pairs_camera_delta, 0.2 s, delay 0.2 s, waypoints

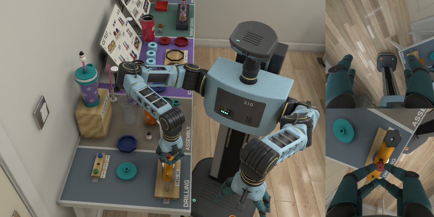R 28 192 1240, -2 70 71, 94 -23 25, 14, tips 18 -14 131, 19 17 131, -19 6 127, -19 -7 127. L 223 265 899, 0 70 71, -88 -35 34, 112, tips 19 66 131, 19 -66 131, -19 -66 131, -19 66 131. Base. Camera 1192, 0 -70 -71

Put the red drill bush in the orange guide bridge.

R: position x=+3 y=+1 z=+1 rotation rx=-0.1 ry=+0.3 rz=-0.2 grip=-14 thumb thumb_x=+0 thumb_y=+9 thumb_z=-4 index index_x=+0 index_y=-16 index_z=-6 middle middle_x=+0 middle_y=-6 middle_z=-3 ring ring_x=+0 ring_y=+6 ring_z=-3 | L: position x=-1 y=+0 z=+0 rotation rx=+0.0 ry=-0.1 rz=+0.0 | base forward=+0 left=+0 turn_left=+0.0
